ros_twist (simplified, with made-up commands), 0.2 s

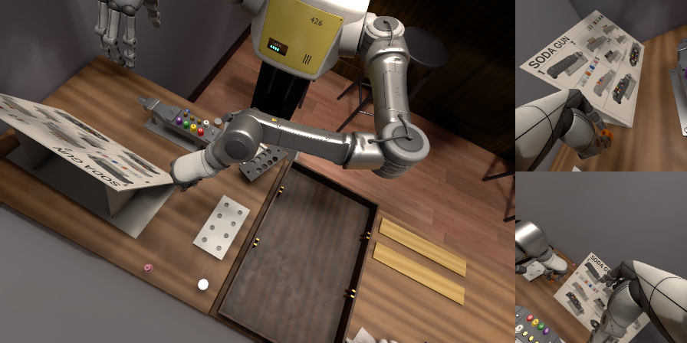R 514 -258 374, 0 0 -100, 100 0 0, 104, tips 9 -10 133, 25 112 135, 7 113 135, -11 113 131. L 646 -105 106, 1 0 -100, -58 81 -1, 3, tips 16 -35 134, 18 -61 135, 7 -47 71, -11 -45 63. Base. Camera 882 40 766, -46 1 -89, -34 92 19

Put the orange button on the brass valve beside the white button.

right_twist: {linear: {x: 0.000, y: 0.000, z: 0.000}, angular: {x: 0.00, y: 0.00, z: 0.00}}
right_gripper: {position: 0.104}
right_thumb: {thumb_x: 0.000, thumb_y: 0.000, thumb_z: 0.000}
right_index: {index_x: 0.000, index_y: 0.000, index_z: 0.000}
right_middle: {middle_x: 0.000, middle_y: 0.000, middle_z: 0.000}
right_ring: {ring_x: 0.000, ring_y: 0.000, ring_z: 0.000}
left_twist: {linear: {x: -0.203, y: -0.067, z: 0.116}, angular: {x: -0.02, y: 0.01, z: 0.27}}
left_gripper: {position: 0.000}
left_thumb: {thumb_x: 0.000, thumb_y: 0.000, thumb_z: 0.000}
left_index: {index_x: 0.000, index_y: 0.000, index_z: 0.000}
left_middle: {middle_x: 0.000, middle_y: 0.000, middle_z: -0.014}
left_ring: {ring_x: 0.000, ring_y: -0.002, ring_z: -0.010}
cmd_vel: {linear: {x: 0.000, y: 0.000}, angular: {z: 0.00}}
